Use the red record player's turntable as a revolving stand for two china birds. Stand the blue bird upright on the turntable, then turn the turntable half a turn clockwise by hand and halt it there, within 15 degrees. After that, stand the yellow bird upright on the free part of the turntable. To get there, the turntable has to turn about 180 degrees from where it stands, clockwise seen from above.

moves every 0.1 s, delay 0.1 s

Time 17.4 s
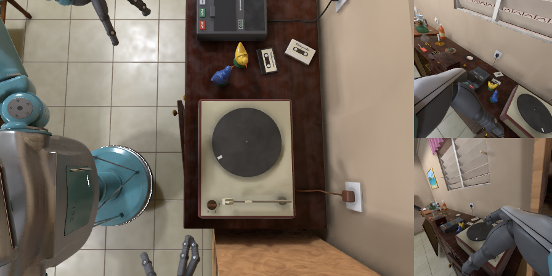C583 R478670205480559578592483536096t515488623i521606624m504606625e442708126 L455662340553563444444477421096t515512623i521394624m504394625e354666358

hold
L501501500
L504504501501499501500
L510509503503498502500
L517514504504497503500e518501507
L524520505506497504500e526504510
L529525505507496504500e531505510
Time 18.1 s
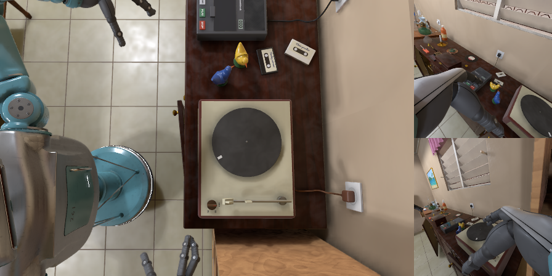C583 R478670205480559578592483536096t515488623i521606624m504606625e442708126 L461667341553567448447479418096t515512623i521394624m504394625e361666360

L533530505508494504500
L537533504509493503500
L539536503509493501500
L539538500508493499500
L538540497507492497500
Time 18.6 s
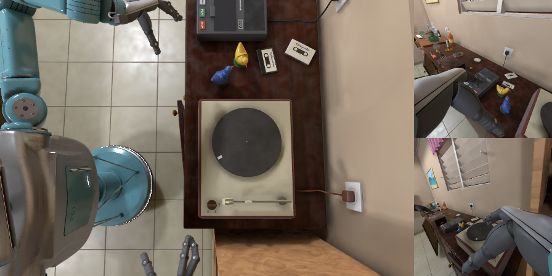C583 R478670205480559578592483536096t515488623i521606624m504606625e442708126 L480684344554577465457489410096t515512623i521394624m504394625e382674365

L535540494506491495500e537534499
L531540492504491493500e533539496
L526539491503491491500e527542493
L521536490501490490500e524543489
L515532490500490490500e517542488
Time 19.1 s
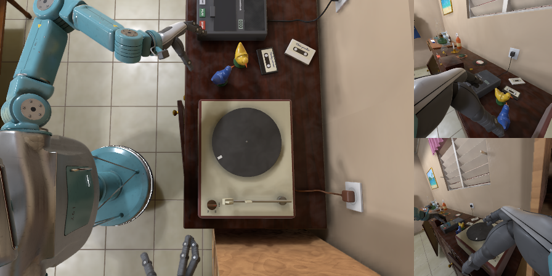C583 R478670205480559578592483536096t515488623i521606624m504606625e442708126 L497706341566572480472500404096t515512623i521394624m504394625e399694362

L510529491499491491500e511540487
L506525492499491491500e508536486
L503521494499492492500e504530487
L500516495498494494500e501524489
L499511497498495496500e500518492
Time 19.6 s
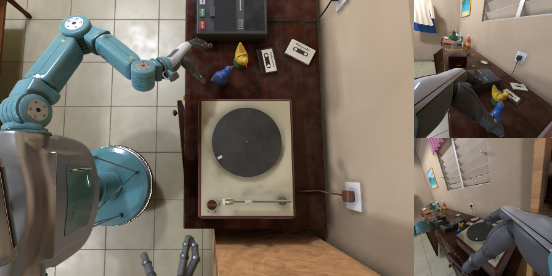C583 R478670205480559578592483536096t515488623i521606624m504606625e442708126 L501719337579560490487501401096t515512623i521394624m504394625e403712355

L499507498499497497500
hold
hold
L503509499500498499500t500499500i500501500m500502500
L506519499500497498500t500493501i500507501m500507500
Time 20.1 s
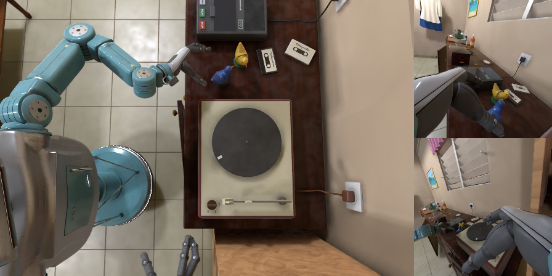C583 R478670205480559578592483536096t515488623i521606624m504606625e442708126 L501721336582557493491500400096t515512623i521394624m504394625e403716353

L509527498501496497500t500489501i500509501m500512500
L511530498501494496500t500492501m500511500
L513530497500495496500t500494500i500505500m500505500
L514529497500496497500t500497500e508515485
L516525499t500491501i500506501m500502500
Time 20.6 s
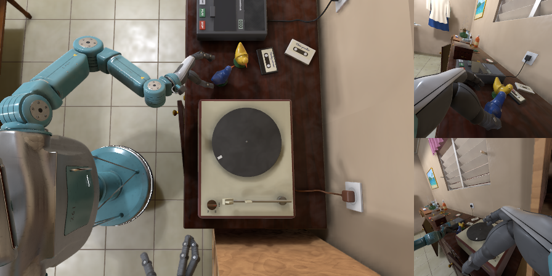C583 R478670205480559578592483536096t515488623i521606624m504606625e442708126 L507736335585552500500500400081t515501624i521405625m504406625e406726346

L518519499t500496500i500504500m500504500
L515513500t500495500i500505500m500505500
L511508500m500505500
L506503500t500496500i500504500m500505500
L502501500t500496500i500505500m500505500
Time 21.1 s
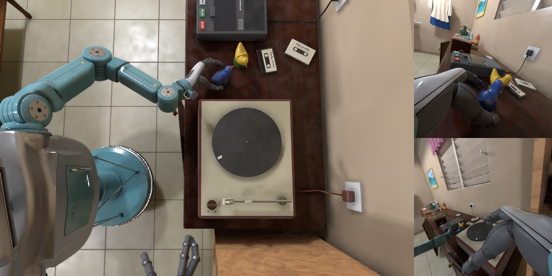C583 R478670205480559578592483536096t515488623i521606624m504606625e442708126 L515744335586551501501501400068t515494625i521411625m504411625e410729341

Lt500496500m500505500
Lt500496500i500504500m500505500
Lt500496500i500505500m500505500
Lt500496500m500505500
Lt500496500i500505500m500505500
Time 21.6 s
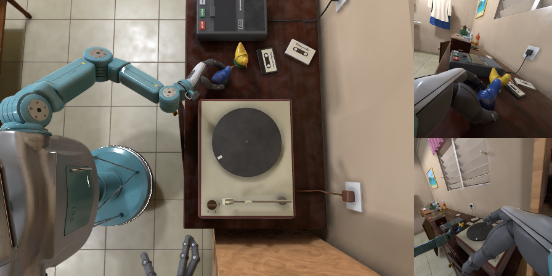C583 R478670205480559578592483536096t515488623i521606624m504606625e442708126 L515744335586551501501501400057t515489625i521417626m504418625e410729341

Lt500496500i500505500m500505500
Lt500496500i500505500m500505500
Lt500496500i500505500m500505500
Lt500501500i500501500m500505500
Lm500505500
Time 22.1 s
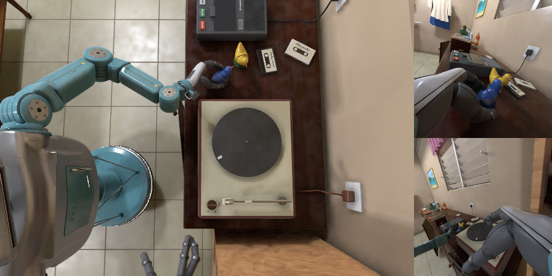C583 R478670205480559578592483536096t515488623i521606624m504606625e442708126 L515744335586551501501501400045t515485625i521423626m504426625e410729341

Lt500497500i500503500m500501500
Lt500488498i500507499m500501499
Lt501480497i500511498m500503499
Lt501480496i500512497m500505498
Lt501481496i500514497m500507498
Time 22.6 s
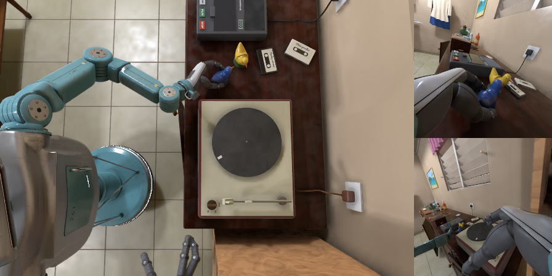C583 R478670205480559578592483536096t515488623i521606624m504606625e442708126 L515744335586552501501501400042t515483624i521425626m504427625e410729341

Lm500508498
L500498500
L500490500m500507498
L500479500
L500464500500501500500
L501452499500503500500e509483510
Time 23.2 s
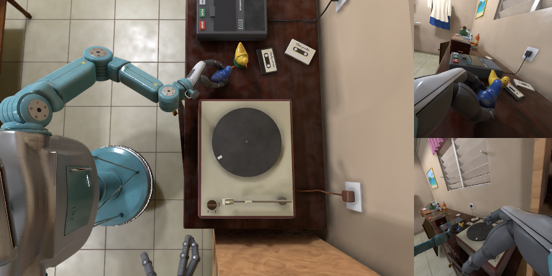C583 R478670205480559578592483536096t515488623i521606624m504606625e442708126 L515738335586552501501501400042t514483624i522425625m504427625e411727342

L504447494500505500500e514480509
L509449487500507500500t503481496e519483502
L516457476500508500500e525489492
L521467466499508500500e530493484
L526480459499509500500e531497478
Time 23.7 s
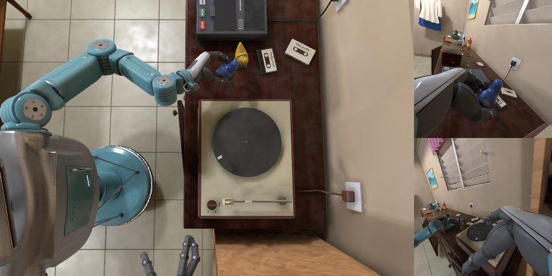C583 R478670205480559578592483536096t515488623i521606624m504606625e442708126 L520713327585552491490500401042t515483624i522425625m504427625e423719341

L528490456500509500500e529499475
L528497454500509499500e527500473
L528499453500509499500e525499471
L528501454500508500500e524498470
L527502456500507500500e522497470
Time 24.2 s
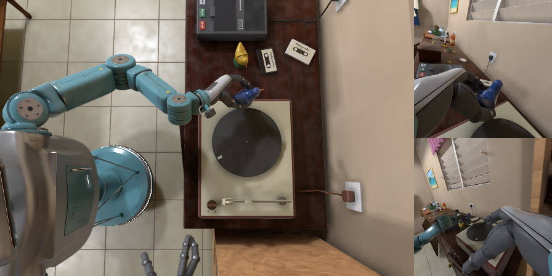C583 R478670205480559578592483536096t515488623i521606624m504606625e442708126 L535709302582552477474500404042t515483624i522425625m504427625e438718325

L523505462500505500500e517498473
L519507469499504499500e512498477
L512509479t503481497i499513497
L507511488
L503508496
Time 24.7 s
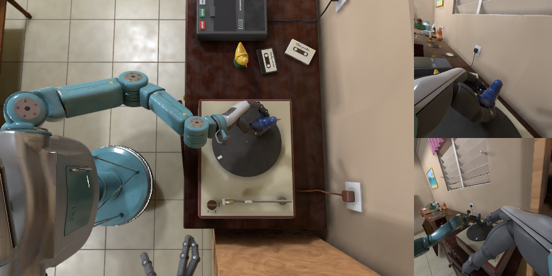C583 R478670205480559578592483536096t515488623i521606624m504606625e442708126 L545713286581551471467499406042t515483624i521425625m504428625e444718314

L501502499500500500500
hold
L499499500
L499500500
L500502500
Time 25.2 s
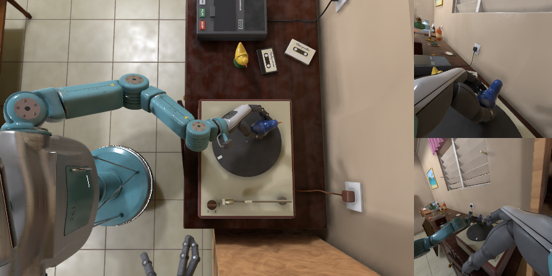C583 R478670205480559578592483536096t515488623i521606624m504606625e442708126 L546714285581552471467499406042t515483624i521426625m504428625e444718314

L500504500
L500505500
L500505500
L500505500
L499505500
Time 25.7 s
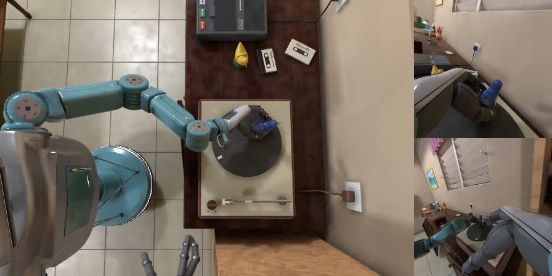C583 R478670205480559578592483536096t515488623i521606624m504606625e442708126 L546717285581551471467499406042t515483624i521426625m504428625e443719314

L499505500
L500499500
hold
hold
hold
